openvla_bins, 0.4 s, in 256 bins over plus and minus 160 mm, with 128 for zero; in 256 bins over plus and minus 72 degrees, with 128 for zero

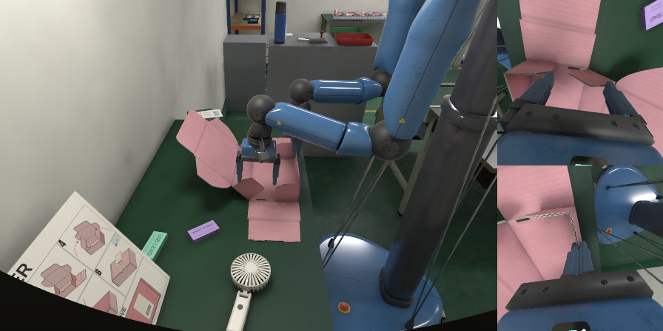R 165 -44 1089, 1 84 55, 100 3 -6, 3. L 26 38 937, -3 82 57, -100 -7 5, 94. Base. Camera 648, -1 -83 -56

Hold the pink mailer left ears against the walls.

128 128 128 128 128 128 1 154 129 126 128 128 128 252 128 128 128
